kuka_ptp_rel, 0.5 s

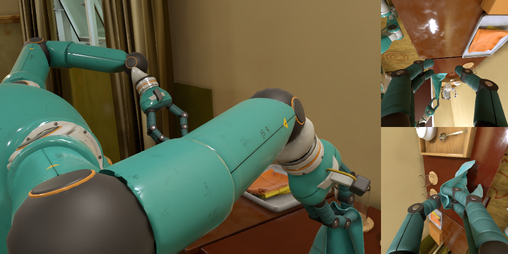R joints -52 85 80 135 85 -53 -151, 403 -409 215, 66 9 -74, -74 -9 -67, 0, tips 0 -5 146, 12 5 147, -12 3 147. L joints 122 98 -98 123 125 -49 -143, 440 187 193, 15 -57 -81, 98 2 17, 40, tips 0 29 146, 12 -28 147, -12 -28 147. Torso joints 421. Base. Camera -85 -814 520, 48 84 -26, 85 -51 -7

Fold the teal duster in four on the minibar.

R: PTP_REL {A1 9.69, A2 12.45, A3 6.18, A4 -12.11, A5 16.37, A6 -18.68, A7 1.14}
L: GRIP(40.4)
